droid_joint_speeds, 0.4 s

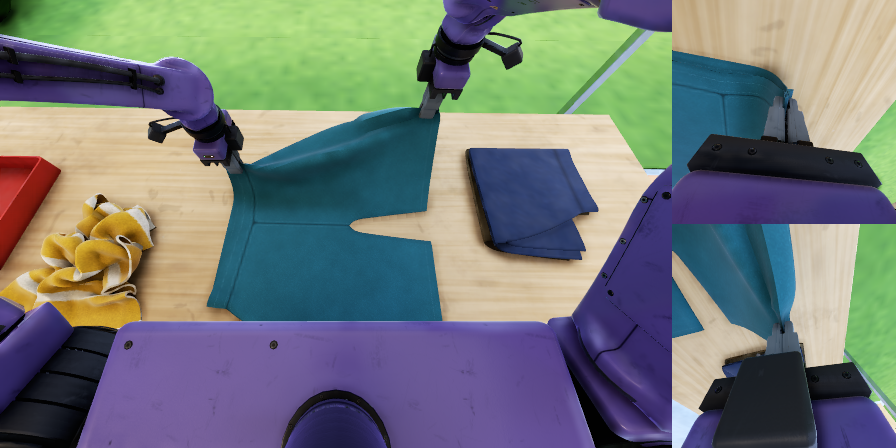R joints 156 -10 1 93 28 -66 -69, 550 -189 180, 12 0 -99, 99 -6 12, 4. L joints 152 29 19 115 -35 -55 -36, 478 228 90, 12 0 -99, 99 -1 12, 7. Torso joints 649. Base. Head 0 64. Camera 112 0 544, 44 0 -90, 0 -100 0

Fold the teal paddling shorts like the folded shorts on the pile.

[0.42, 0.06, 0.10, 0.34, -0.04, -0.05, 0.07, 1.00, 0.22, 0.04, -0.05, 0.18, -0.01, 0.01, 0.06, 0.92, 0.001, 0.000, 0.000, 0.000, 0.00, 0.00]
